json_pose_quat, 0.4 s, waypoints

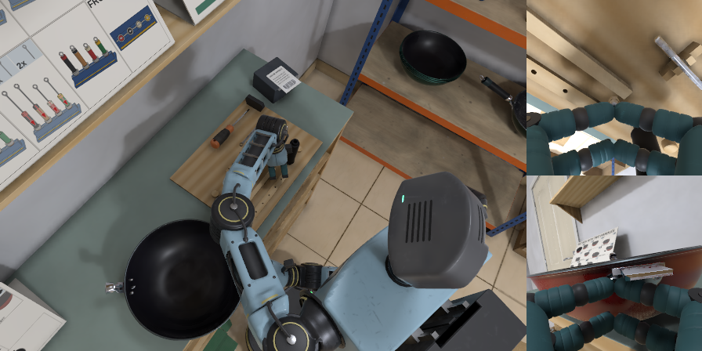R 272 189 62, 50 81 31, 87 -47 -16, 0, tips 19 -7 109, 19 8 109, -19 6 111, -19 -7 112. L 482 -108 44, -11 -18 -98, 85 -53 0, 0, tips 19 7 109, 19 -7 109, -19 -6 108, -19 6 108. Base. Camera 105 348 1090, 32 -34 -88, -60 -80 9
{"right": {"position": [0.272, 0.189, 0.062], "rotation": [0.454, -0.536, -0.243, -0.669], "gripper": 0.000, "thumb": [0.019, -0.007, 0.109], "index": [0.019, 0.008, 0.109], "middle": [-0.019, 0.006, 0.111], "ring": [-0.019, -0.007, 0.112]}, "left": {"position": [0.482, -0.108, 0.044], "rotation": [0.049, 0.868, 0.485, -0.093], "gripper": 0.000, "thumb": [0.019, 0.007, 0.109], "index": [0.019, -0.007, 0.109], "middle": [-0.019, -0.006, 0.108], "ring": [-0.019, 0.006, 0.108]}, "base": [0.000, 0.000, 0.000]}

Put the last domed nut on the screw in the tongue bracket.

{"right": {"position": [0.273, 0.189, 0.062], "thumb": [0.019, -0.004, 0.106], "index": [0.019, 0.002, 0.105], "middle": [-0.019, 0.004, 0.109], "ring": [-0.019, -0.004, 0.111]}, "left": {"position": [0.450, -0.050, 0.071], "rotation": [-0.015, 0.699, 0.702, -0.134], "thumb": [0.019, 0.004, 0.107], "index": [0.019, -0.002, 0.106], "middle": [-0.019, -0.003, 0.106], "ring": [-0.019, 0.003, 0.106]}}
